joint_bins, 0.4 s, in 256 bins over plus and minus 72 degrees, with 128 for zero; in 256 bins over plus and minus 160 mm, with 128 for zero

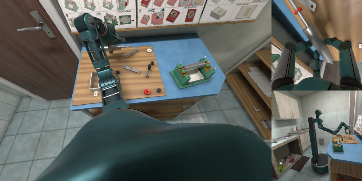R joints -3 53 93 -44 -102 -125, 662 -59 110, 40 -7 -92, -29 94 -19, 35, tips 0 -22 150, 29 17 153, -19 11 149. Torso joints 478. Base. Camera 92 -22 534, 45 -16 -88, -34 -94 0

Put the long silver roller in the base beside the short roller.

139 123 151 135 123 114 35 128 128 128 128 128 128 128 128 128 128 128 128 128
